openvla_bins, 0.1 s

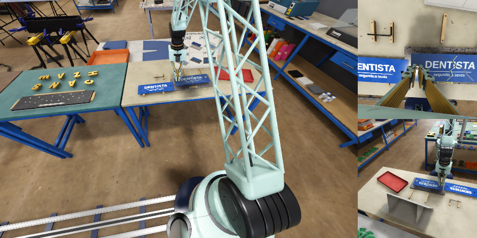R -11 -344 993, 0 58 82, 100 -6 4, 8. Base. Camera 1565, 0 -58 -82

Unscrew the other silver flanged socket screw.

128 128 128 128 130 130 39 128 128 128
